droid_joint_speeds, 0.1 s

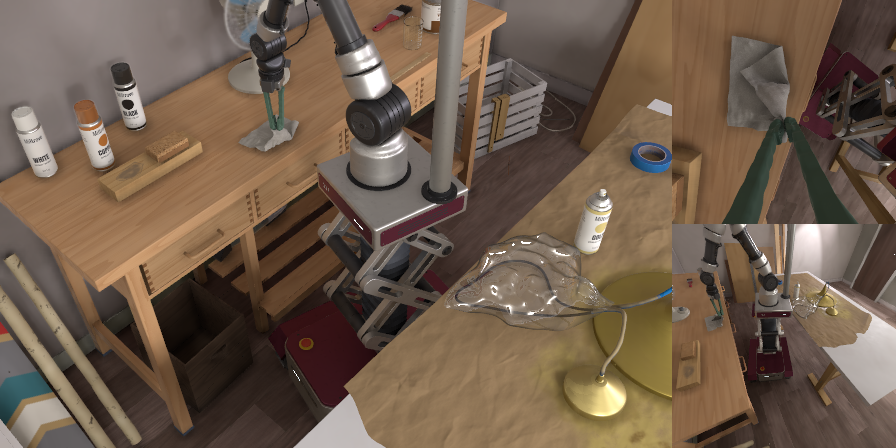R joints 71 24 -1 131 3 24 60, 157 -357 953, 0 0 -100, -71 70 -1, 1. Torso joints 238. Camera 789 1157 2111, -34 -64 -69, -87 50 -3

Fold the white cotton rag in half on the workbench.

[0.00, 0.00, 0.00, 0.02, 0.00, -0.02, 0.00, 1.00, 0.000]
